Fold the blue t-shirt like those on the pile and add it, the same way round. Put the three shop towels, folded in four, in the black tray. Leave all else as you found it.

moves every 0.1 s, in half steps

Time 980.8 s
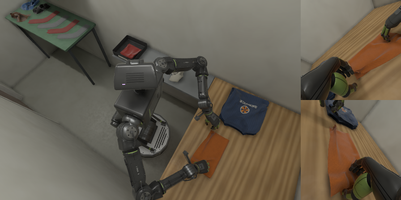C564 R573788260506600502597494524055t515511624i521580625m504583626r487579622l472581609e481717224 L597767322504600492426509566025t515473624i521433625m504433625r488433622l472432609e578712419

R499498502500500500500t500505500i500497500m500496500r500496500
R497498500498502499500t501517498i500492499m500494499r500497500l500497500
R496496502500502497500t502528495i500485498m500491498r500497500l500497500
R493490502501504496500i500486498m500491498r500495500l500495500
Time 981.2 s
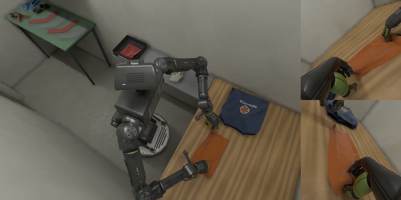C564 R573788260506600501597494524030t516528623i521571624m504575624r487575622l472576609e480717224 L597768322504600492426509566025t515473624i521433625m504433625r488433622l472432609e578712419

R492484501501504496500t500509498i500492499m500492499r500492500l500493500
R493486499500504497500t499497501m500495500r500491500l501492500
R493488499500506497500t499493502i500500501m500496501r500493500l501493500
R494494498500512497500t499493502i500501501m500498501r500495500l500495500
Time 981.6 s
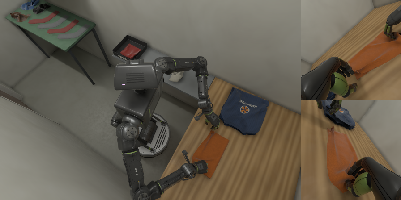C564 R572785260509600502598491520016t516534622i521563624m504567624r487565622l473567609e477717224 L597767322504600492426509566025t515473624i521433625m504433625r488433622l472432609e578712420

R495498496500518500500t500495502i500501501l500496500
R498498496500520500500t500496502r500498500
R497498497500520500500
R495496496498518499500t500487501i500513501m500512501r500516500l499516500
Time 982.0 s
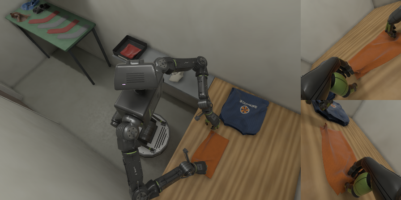C564 R571785259509600501599491506022t515528624i521564625m504566625r487562622l473563609e476720225 L597767322504600492426509566025t515473624i521433625m504433625r488433622l472432609e578712420

R497498495498518499500l499516500
R497498497500512500500i500510500l500513500
R499498502l501504500
hold
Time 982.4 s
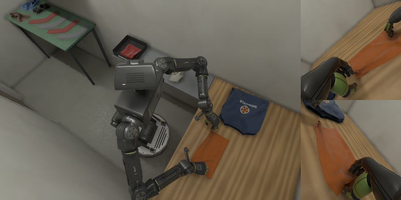C564 R571785258509600500600491498046t515516624i521577625m504578626r487578622l472580609e475722225 L597767322504600492426509566025t515473624i521433625m504433625r488433622l472432609e578712420

R499498502
R499496502500502500500
R498496499500506500500
R498498499500510500500
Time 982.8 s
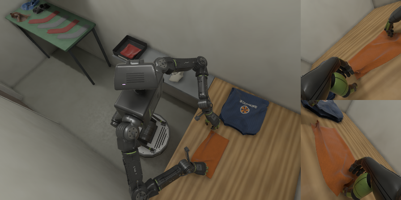C564 R571785258509600500599491495047t515516624i521578625m504578626r487578622l472580609e475722225 L597767322504600492426509566025t515473624i521433625m504433625r488433622l472432609e578712420

R498498499500514500500
R500498497500518500500
R500498497500518500500
R498498499500516500500
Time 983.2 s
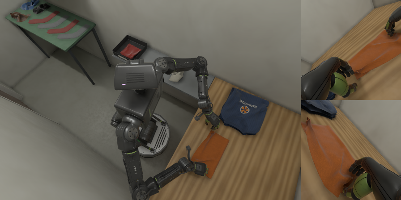C564 R571785257509600499598491484047t515516624i521578625m504578626r487578622l472580609e475724227 L597767322504600492426509566025t515473624i521433625m504433625r488433622l472432609e578712420

R500498500499514502500
R500502500499510502500
R499506502
R497508500500502500500
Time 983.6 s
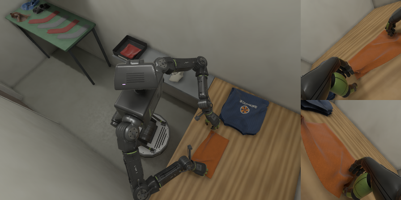C564 R571786257508600498597492476047t515516624i521578625m504578626r487578622l472580609e476726228 L597767322504600492426509566025t515473624i521433625m504433625r488433622l472432609e578712420

R497506500
R499504502
hold
R499498502
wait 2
R499498502
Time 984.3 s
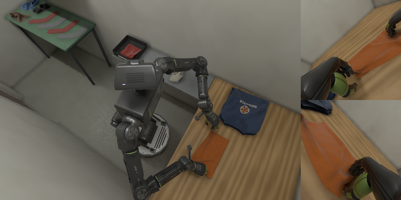C564 R571787257508600498597492476047t515516624i521578625m504578626r487578622l472580609e476727228 L597767322504600492426509566025t515473624i521433625m504433625r488433622l472432609e578712420

R499500502
R499502502
R499502502
R499504502
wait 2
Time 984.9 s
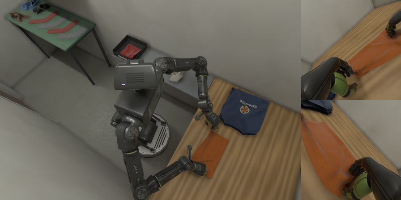C564 R571787257508600498597492476047t515516624i521578625m504578626r487578622l472580609e476727228 L597767322504600492426509566025t515473624i521433625m504433625r488433622l472432609e578712420

hold
Rt500491500i500508500m500508500r500508500l500508500
R500502500t500481499i500515500m500515499r500515500l501512499
R501502498500502500500t500479499m500513500
R501504498t501483499m500507500l500505498
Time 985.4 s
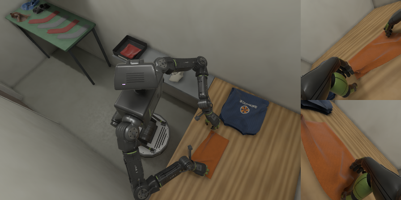C564 R572787257508600498597492476074t515502624i521591625m504591625r487591622l473591608e477727228 L597767322504600492426509566025t515473624i521433625m504433625r488433622l472432609e578712419

R503502500t501490499l499503499
R503502500499500502500
R504502498t500498499
R504500498t500501500
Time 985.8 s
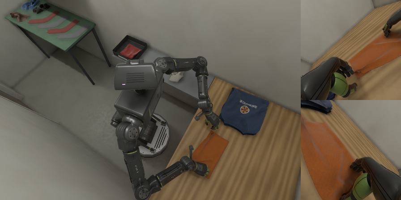C564 R573788256507600498597493475085t515492623i521592625m504593625r487593622l472595607e478727229 L597767322504600492426509566025t515473624i521433625m504433625r488433622l472432609e578712419

R504500498500500500500t500503501
R504500498t500505501
R504500498500500500500t500506501
R506500499t500507501
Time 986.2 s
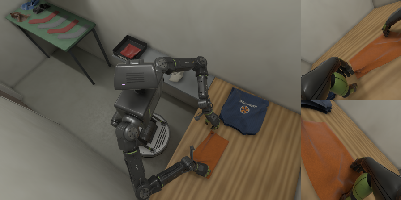C564 R574788256506600498597494475083t515495624i521592625m504593625r487593622l472595607e479727229 L597767322504600492426509566025t515473624i521433625m504433625r488433622l472432609e578712419

R506502499t500507501
R503502500500500500500t500507501
Rt500507501
Rt500506501
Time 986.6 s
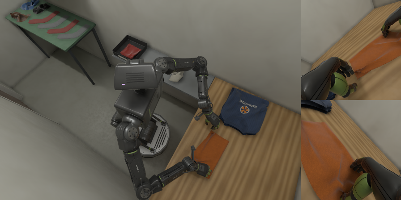C564 R575788256505600499597495475078t515499624i521592625m504593625r487593622l472595607e480727229 L597767322504600492426509566025t515473624i521433625m504433625r488433622l472432609e578712419

Rt500506500
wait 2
Rt500503501
hold
R497496500t500514500i500488500m500489500r500490500l501491502
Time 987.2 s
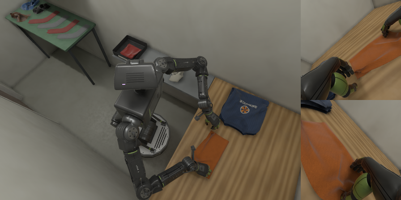C564 R575788256505600499597495475075t515502625i521592625m504593625r487593622l472595607e480727229 L597767322504600492426509566025t515473624i521433625m504433625r488433622l472432609e578712419

R496492499t500511500i500487500m500488500r500489500l501489502
R497484497t500510500i500489500m500488500r500489500l500493501
R497476497t501506500i500496500m500498500r500493500l500494500
R496470499t500501500m500497500r500497500l500497500
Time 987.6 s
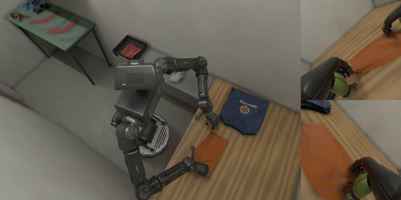C564 R575786256505600499597494475050t515514625i521579625m504580626r487581622l473584609e480726228 L597767322504600492426509566025t515473624i521433625m504433625r488433622l472432609e578712420

R496468499t500505499i500495499m500496499r500494500l500492500
R496466499t501515497i500489499m500493499r500494500l500493500
R493468499500502500500t500499500i500501500m500501500r500502500l500502500
R487468503i500505501m500503501l500505500
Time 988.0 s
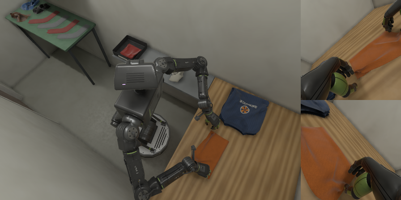C564 R574779255506600499597494475035t516524623i521572625m504575625r487575622l473577609e479723227 L597767322504600492426509566025t515473624i521433625m504433625r488433622l472432609e578712420

R483468505500502500500
R482470506
R480472509499502502500
R477472510
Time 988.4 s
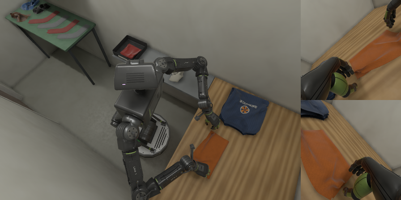C564 R570773256505600498596494474047t515516624i521578626m504579626r487579622l473581609e476721225 L597767322504600492426509566025t515473624i521433625m504433625r488433622l472432609e578712420

R476472511500502500500
R473474511
R471478513
R476482511500502500500
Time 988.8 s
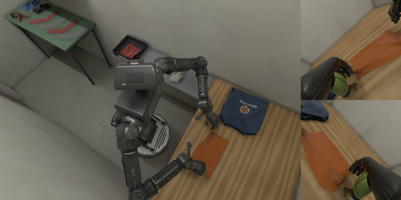C564 R565767258506600498596494473047t515516624i521578626m504579626r487579622l473581609e473719224 L597767322504600492426509566025t515473624i521433625m504433625r488433622l472432609e578712420

R480486509
R487488507
hold
hold
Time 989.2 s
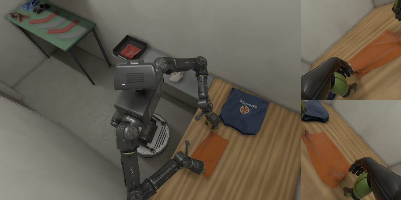C564 R562765259506600498596494472047t515516624i521578626m504579626r487579622l473581609e472718223 L597767322504600492426509566025t515473624i521433625m504433625r488433622l472432609e578712420

hold
R499498502 L503500497t500503500i500498501m500497500r500497500l500497500
L505500491
L510502485502498501500m500498500
